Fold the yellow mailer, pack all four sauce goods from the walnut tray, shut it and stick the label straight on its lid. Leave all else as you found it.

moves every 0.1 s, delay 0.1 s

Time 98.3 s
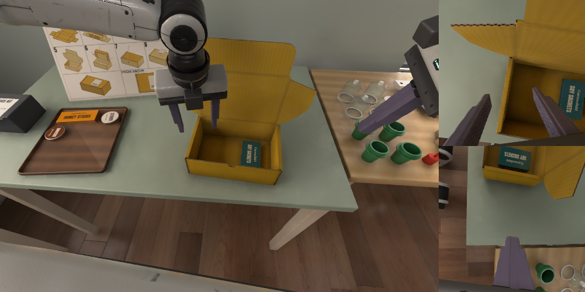C553 R576579321489598519518483597000e627515247 L482595339497598521598499519072e416513308 E508553

L430499509500482501500e451505475
L431499512500480500500e458507475
L432500516500477501500e464507476
L434502520499474501500e474508481
L437502524499472501500e482507486
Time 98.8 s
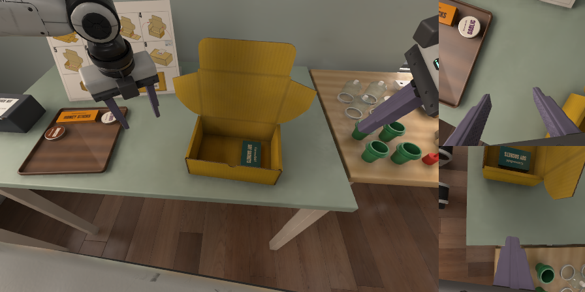C553 R576579321489598519518483597000e627515247 L445594346489598518584499555072e391516295 E508553

L439502527500471501500e489506491
L440502527500470501500e494506496
L441502527500470501500e498506500
L442502528501471501500e503503504
L442502528501471501500
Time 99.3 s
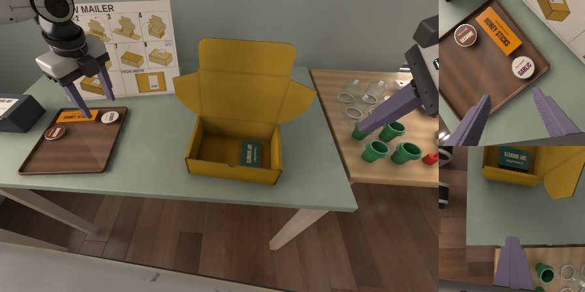C553 R576579321490598519518483597000e627515247 L408596362481598507537500593072e385520292 E508553

L443502528501470501500
L449508525501473501500
L459517521501478501500
L474518514501486501500
L490510507
